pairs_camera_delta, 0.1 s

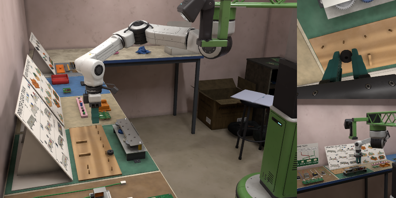R -230 86 1369, -2 94 34, 24 33 -91, 25. Base. Camera 626, 2 -94 -34

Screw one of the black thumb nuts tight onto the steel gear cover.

position x=+36 y=-23 z=+4 rotation rx=+0.2 ry=-8.3 rz=-3.5 grip=-25 | base forward=+0 left=+0 turn_left=+0.0
